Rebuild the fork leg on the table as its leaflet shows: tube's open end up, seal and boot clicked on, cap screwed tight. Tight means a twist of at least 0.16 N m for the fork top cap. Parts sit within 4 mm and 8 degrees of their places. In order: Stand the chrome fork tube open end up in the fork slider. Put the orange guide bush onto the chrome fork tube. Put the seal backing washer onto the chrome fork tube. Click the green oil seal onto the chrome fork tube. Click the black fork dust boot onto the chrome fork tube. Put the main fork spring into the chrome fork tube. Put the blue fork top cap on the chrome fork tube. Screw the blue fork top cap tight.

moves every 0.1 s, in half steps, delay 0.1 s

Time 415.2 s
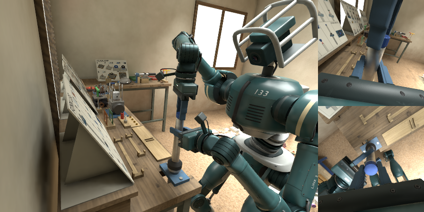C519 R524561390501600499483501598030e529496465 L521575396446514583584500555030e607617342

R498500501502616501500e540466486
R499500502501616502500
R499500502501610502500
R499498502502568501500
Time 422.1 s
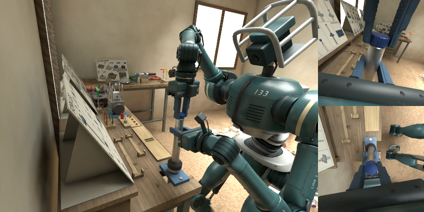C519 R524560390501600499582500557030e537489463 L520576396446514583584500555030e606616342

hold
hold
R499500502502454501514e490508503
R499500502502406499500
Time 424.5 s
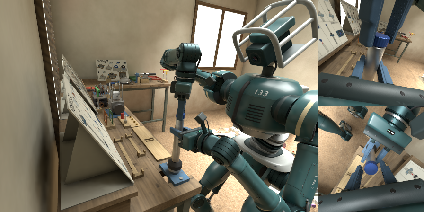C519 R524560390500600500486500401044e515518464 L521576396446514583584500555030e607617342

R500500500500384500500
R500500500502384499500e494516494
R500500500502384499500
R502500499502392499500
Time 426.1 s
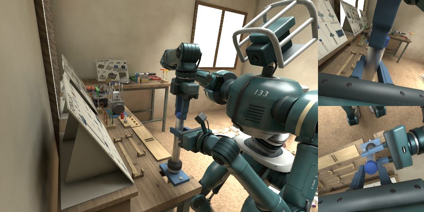C519 R524560390500600500527500404031e516517464 L521575396446514583584500555030e607617342

R502500501499616502500
R502500499498616501500
R502500499498616501500e516470504
R502500499498616501500
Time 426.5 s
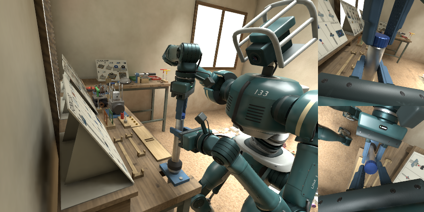C519 R524560390500600500447500415031e518511465 L521575396446514583584500555030e607617342

R500500500498616501500
R500500500499616502500
R500500500499616502500
R500500500499616502500
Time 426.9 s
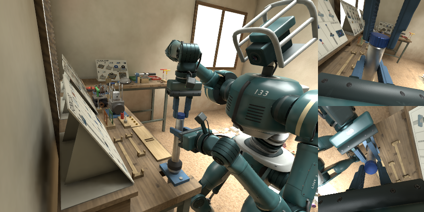C519 R524560390501600500401501483031e521506466 L521575396446514583584500555030e607616342

R500500500501614502500
R498500501501616502500
R498500501501616502500
R498500501501616504500e532464495
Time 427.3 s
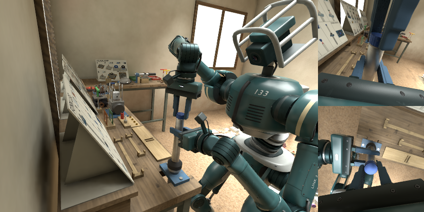C519 R524560390501600500421501561031e525501465 L521576396446514583584500555030e607616342

R498500501501616504500
R498500501501616504500
R499500502501618502500
R499500502501618502500e540466488
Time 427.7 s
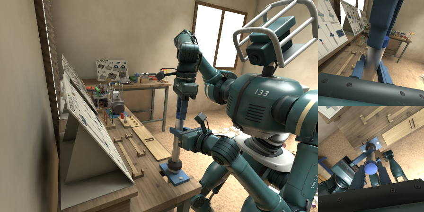C519 R524560390500600500492500600031e531494464 L520576396446514583584500555030e607616342

R499498502502616501500
R499498502502616501500
R497498503501608502500e532480488
R499498502502570501500
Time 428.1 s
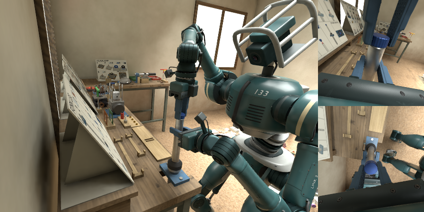C519 R524561390501600499569500572031e539488462 L520576396446514583584500555030e606616342

hold
hold
hold
R500500500500500500500
hold
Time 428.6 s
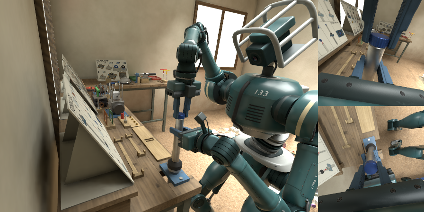C519 R524561390500600500588500547031e541487461 L520576396446514583584500555030e606617342

hold
hold
R500500500500500500500
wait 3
R499500502500452500514
R499500502502406499500
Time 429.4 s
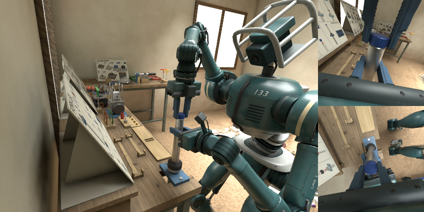C519 R524561390501600500588500547031e541487461 L520576396446514583584500555030e606617342

R499500502502384499500
R500500500500384500500
R500500500500384500500
R500500500500384500500e469528509
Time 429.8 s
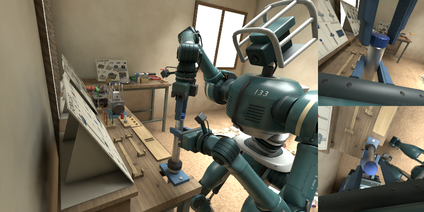C519 R524561390500600501543499590045e534492463 L521576396446514583584500555030e607617342

R502500499499384498500
R502500499499384498500
R500500500502386499500
R499500498502384499500e479526500
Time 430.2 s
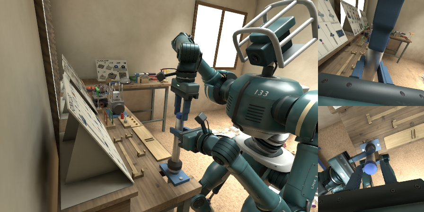C519 R524560390500600500462500592045e527499465 L521575396446514583584500555030e607617342

R499500498500384500500
R500502500499384498500
R500502500501384498500
R502500499502384499500
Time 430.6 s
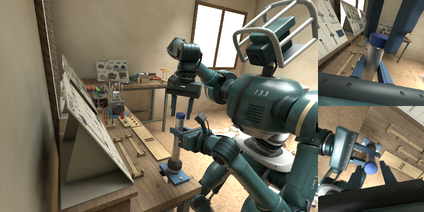C519 R524560390500600500403500523045e522505466 L521576396446514583584500555030e607617342

R502500499500386500500e485524500
R500500500499384498500
R500500500499384498500
R500500500502386499500
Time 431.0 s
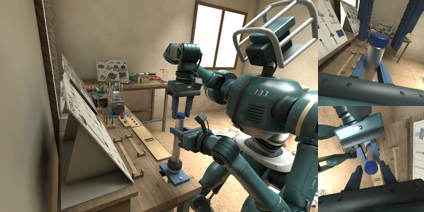C519 R524560390500600500418500443045e518511465 L521576396446514583584500555030e607617342

R500500500502386499500e490520495
R501500498500384500500
R502500499500384500500
R500502500502384499500
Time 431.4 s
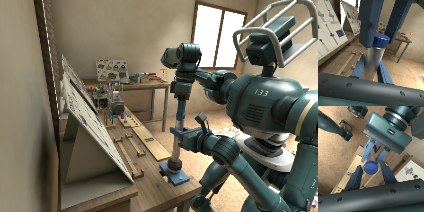C519 R524560390500600500486500401045e516516464 L521575396446514583584500555030e607617342

R500500500502384499500
R500500500502384499500e494518495
R502500499501384498500
R500500500502392499500
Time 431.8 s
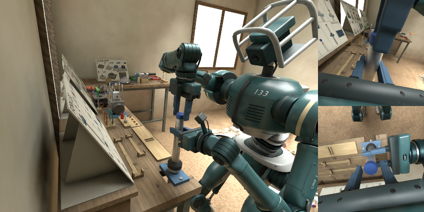C519 R524560390500600500565500424045e514521463 L521576396446514583584500555030e607617342

R499500498500430500500
R500500500
hold
hold
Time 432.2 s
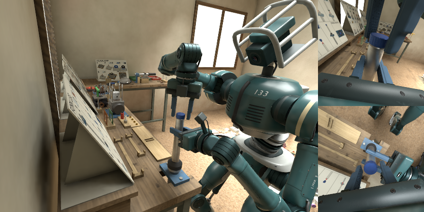C519 R524560390500600500594500466045e513524462 L521576396446514583584500555030e607617342

R500500500500546500479
R500500500500592500500e506480506
R500500500498616501500
R500500500498616501500
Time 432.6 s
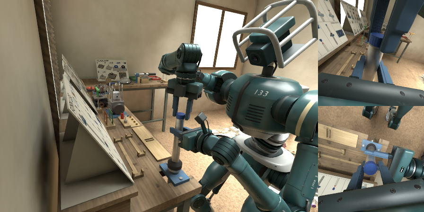C519 R524561390500600500579500438034e514522463 L521575396446514583584500555030e607617342

R502500499498616501500
R502500499498616501500e510474505
R500500500498614501500
R500500500498614501500
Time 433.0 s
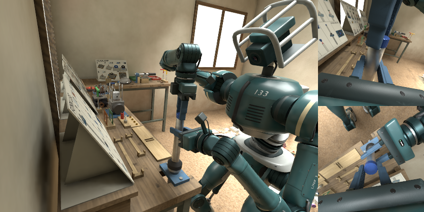C519 R524561390500600500506500400030e515518464 L521575396446514583584500555030e607617342

R500500500498616501500e512472505
R500500500499618502500
R502500499499616502500
R500500500499614502500
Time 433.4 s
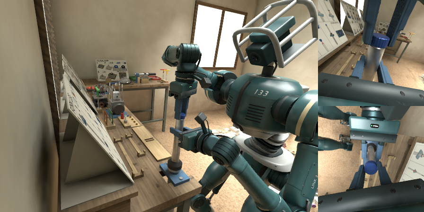C519 R524561390501600500430500428030e518512465 L521575396446514583584500555030e607616342

R500500500499614502500e520470502
R500500500499616502500
R500500500499616502500
R498500501501616502500e521468500
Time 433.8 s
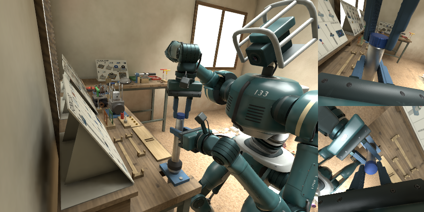C519 R524561390501600500400501503030e521507466 L521575396446514583584500555030e606617342

R498500501501616502500
R498500501501618504500
R498500501501616504500
R498500501501616504500e532464495
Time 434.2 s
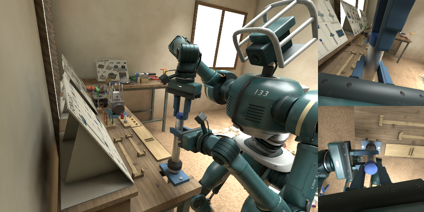C519 R524561390501600500436501577030e525501465 L521576396446514583584500555030e607617342

R499500502501616502500
R499500502501616502500
R499500502502616501500
R498500501502616501500e542466485
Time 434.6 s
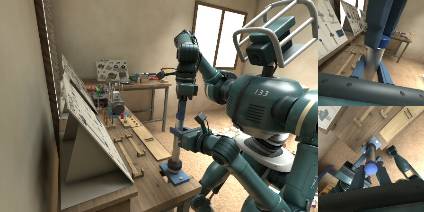C519 R524561390501600499514501599030e531494465 L520576396446514583584500554030e606616342

R499500502502618501500
R501498502501612502500
R500498500500572500500
R500498500500530500500
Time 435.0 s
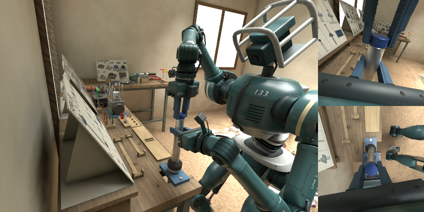C519 R524561390500600500581500559031e539488462 L521575396447514584585500553030e606616342

hold
R500498500500502500504
hold
hold
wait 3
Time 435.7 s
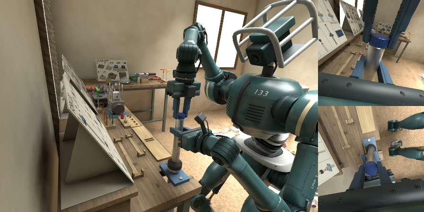C519 R524561390500600500588500548031e540487461 L521575396447514583584500554030e606617342

R500498500500502500529 L499500498500498500530
hold
hold
R500500500
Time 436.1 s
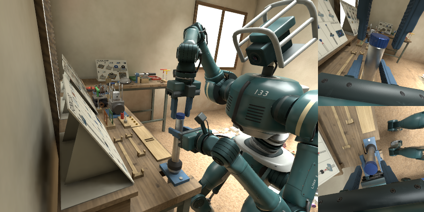C519 R524561390500600500588500548053e540487461 L520575396446514583584500554046e607617342

hold
hold
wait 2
R500490500 L505498494
R500474500 L513496481
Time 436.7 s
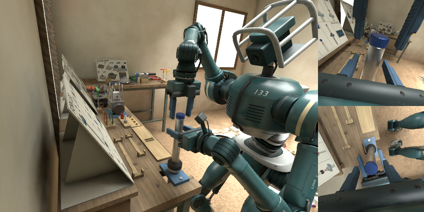C519 R524560390500600500588500548060e541487461 L521575396446514583584500555060e607617342

R502452506 L524494463
R501432518 L536492445
R501428537e507488544 L545490434
R503438558e496494564 L546488432
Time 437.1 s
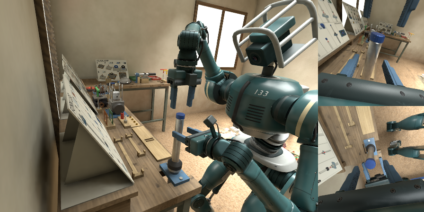C519 R524551392500600500588500548060e542485464 L525574388446514583584500555060e611616338

R502458562 L539490442
R502472549 L527492458
R502486529e494504529 L515496474
R502494512 L507498488
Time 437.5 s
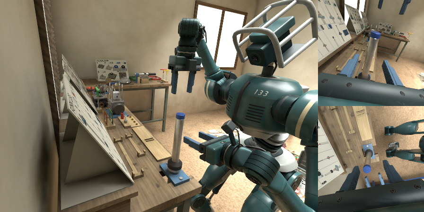C519 R525541404500600500588500548060e543484476 L534572376446514583584500555060e619615332

hold
R500500500
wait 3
R500502500
hold
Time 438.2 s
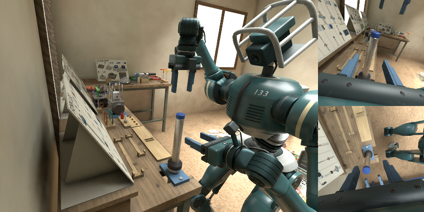C519 R525541405500600500588500548060e542484478 L534572375446514583584500555060e619614331

hold
hold
hold
hold
